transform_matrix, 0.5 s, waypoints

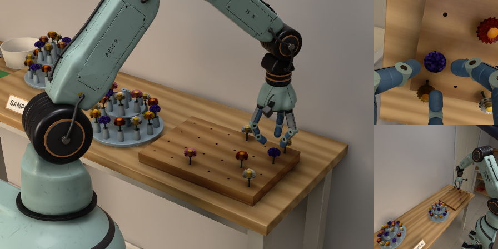R 434 -246 952, 0 -1 -100, 26 96 -1, 39, tips 0 -28 147, 24 14 146, -24 14 146. Base. Camera -748 -852 1713, 70 52 -48, 59 -81 -1
matrix: -0.965 0.264 0.000 0.434 0.264 0.965 -0.007 -0.246 -0.002 -0.006 -1.000 0.952; gripper: 0.039; thumb: 0.000 -0.028 0.147; index: 0.024 0.014 0.146; middle: -0.024 0.014 0.146
base: 0.000 0.000 0.000

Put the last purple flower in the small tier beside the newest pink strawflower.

matrix: -0.964 0.264 0.000 0.434 0.264 0.964 -0.007 -0.247 -0.002 -0.007 -1.000 0.921; gripper: 0.031; thumb: 0.000 -0.023 0.147; index: 0.021 0.012 0.146; middle: -0.020 0.012 0.146
